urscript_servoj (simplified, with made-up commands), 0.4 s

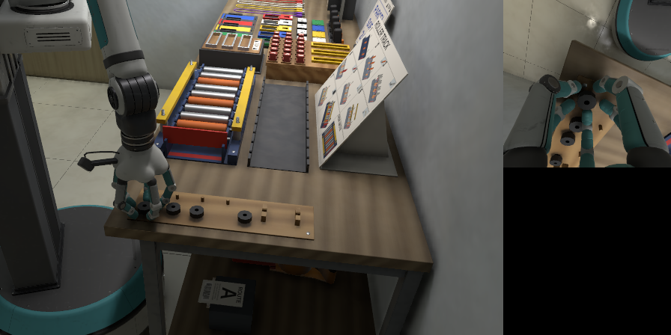R joints 70 48 102 0 30 -108, 243 -492 820, 0 0 -100, 78 62 0, 40, tips 0 -28 146, 27 -9 147, 17 23 146, -16 22 146, -27 -9 147. Torso joints 728. Base. Camera 221 -1242 1425, 26 78 -56, 96 -27 6
servoj([1.2149, 0.8345, 1.7853, -0.0014, 0.5186, -1.8829])
rq_move(190)
set_thumb([0.000, -0.028, 0.146])
set_index([0.027, -0.009, 0.147])
set_middle([0.017, 0.023, 0.146])
set_ring([-0.016, 0.022, 0.146])
set_little([-0.027, -0.009, 0.147])
set_torso([0.728])
set_base([0.000, 0.000, 0.0000])

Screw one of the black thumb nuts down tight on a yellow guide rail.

rq_move(212)
set_thumb([0.000, -0.021, 0.146])
set_index([0.019, -0.006, 0.147])
set_middle([0.012, 0.016, 0.146])
set_ring([-0.013, 0.017, 0.146])
set_little([-0.019, -0.006, 0.147])
